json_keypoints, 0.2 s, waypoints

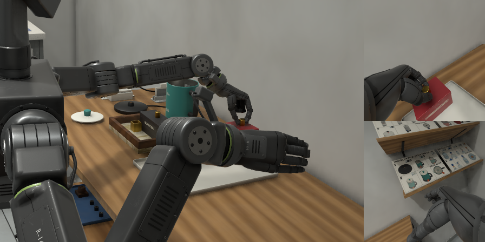R 451 -323 348, 57 69 -45, 80 -58 13, 81, tips 13 -10 103, 18 89 104, 3 90 105, -11 90 102, -24 88 86. L 701 354 139, 10 -36 -93, -100 -4 -9, 11, tips 13 -28 105, 18 -53 104, 2 -51 103, -8 -34 55, -18 -33 50. Base. Camera -1 -1164 724, 30 89 -34, 95 -31 5
{"right": {"points": [382.7, -405.7, 401.8, 410.9, -293.9, 341.5, 491.7, -352.3, 355.0], "thumb": [12.5, -10.3, 103.3], "index": [17.8, 89.0, 104.3], "middle": [3.3, 89.6, 105.3], "ring": [-10.5, 89.9, 102.2], "little": [-23.7, 87.8, 85.8]}, "left": {"points": [689.6, 397.3, 250.6, 685.9, 353.1, 138.0, 716.6, 354.4, 140.7], "thumb": [13.0, -28.1, 104.8], "index": [17.9, -52.6, 104.4], "middle": [2.2, -50.5, 102.7], "ring": [-8.2, -34.1, 55.2], "little": [-18.3, -32.8, 49.8]}, "base": [0.0, 0.0, 0.000]}

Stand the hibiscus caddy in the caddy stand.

{"right": {"points": [382.7, -406.0, 401.5, 411.1, -294.2, 341.2, 491.8, -352.6, 354.9]}, "left": {"points": [688.2, 400.1, 269.6, 689.9, 356.1, 157.6, 709.8, 357.0, 159.3], "thumb": [13.3, -39.0, 101.7], "index": [17.3, -45.9, 102.3], "middle": [2.7, -45.4, 100.1], "ring": [-8.3, -34.0, 55.4], "little": [-17.6, -32.8, 50.2]}, "base": [0.1, -0.5, -0.001]}
